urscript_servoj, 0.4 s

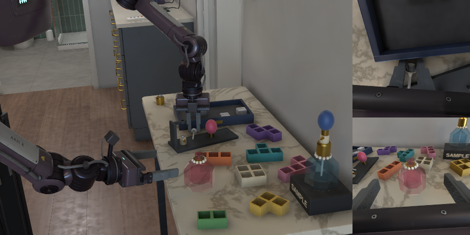R joints 29 43 -99 83 44 10 -127, 470 -75 106, 74 65 -17, 66 -75 1, 110. L joints 54 46 -89 67 -57 -15 26, 469 338 16, -1 4 -100, 99 15 0, 18. Torso joints 850. Base. Camera 756 -1039 657, -23 89 -39, 97 22 -5
servoj([0.5042, 0.7499, -1.7265, 1.4420, 0.7686, 0.1692, -2.2168]) # right
rq_move(0) # right
servoj([0.9395, 0.7992, -1.5599, 1.1630, -0.9966, -0.2548, 0.4549]) # left
rq_move(213) # left
set_torso([0.850])
set_base([0.000, 0.000, 0.0000])

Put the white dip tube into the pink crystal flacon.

rq_move(255) # left
